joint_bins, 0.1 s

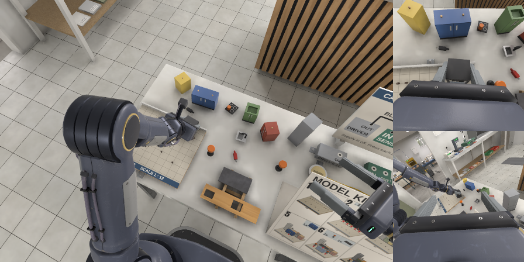R joints 20 -1 6 119 65 62 82, 420 -137 1182, 43 86 -27, 81 -50 -31, 110. L joints -8 37 -26 117 137 15 22, 531 261 890, 61 -9 -78, -14 -99 0, 49. Torso joints 533. Base. Camera 176 69 1687, 38 18 -91, 43 -90 0

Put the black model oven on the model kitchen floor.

128 128 128 128 128 128 128 255 128 124 129 129 126 125 129 88 128 128 128 128
